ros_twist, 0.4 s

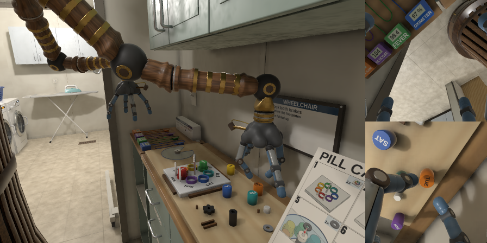R 749 -395 97, -1 0 -100, 93 -36 -1, 42, tips 0 -31 179, 140 0 163, 0 31 179, -145 0 158. L 484 292 200, 0 0 -100, 0 -100 0, 195, tips 0 110 179, 110 0 179, 0 -110 179, -110 0 179. Base. Camera 242 -894 457, 41 88 -25, 90 -43 -3

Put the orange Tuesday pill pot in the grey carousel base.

right_twist: {linear: {x: 0.001, y: -0.002, z: -0.034}, angular: {x: -0.01, y: 0.00, z: -0.03}}
right_gripper: {position: 0.042}
right_thumb: {thumb_x: 0.000, thumb_y: 0.000, thumb_z: 0.000}
right_index: {index_x: 0.006, index_y: 0.000, index_z: -0.004}
right_middle: {middle_x: 0.000, middle_y: 0.000, middle_z: 0.000}
right_ring: {ring_x: 0.000, ring_y: 0.000, ring_z: 0.000}
left_twist: {linear: {x: -0.001, y: 0.000, z: 0.000}, angular: {x: 0.00, y: 0.00, z: 0.00}}
left_gripper: {position: 0.195}
left_thumb: {thumb_x: 0.000, thumb_y: 0.000, thumb_z: 0.000}
left_index: {index_x: 0.000, index_y: 0.000, index_z: 0.000}
left_middle: {middle_x: 0.000, middle_y: 0.000, middle_z: 0.000}
left_ring: {ring_x: 0.000, ring_y: 0.000, ring_z: 0.000}
cmd_vel: {linear: {x: 0.000, y: 0.000}, angular: {z: 0.000}}
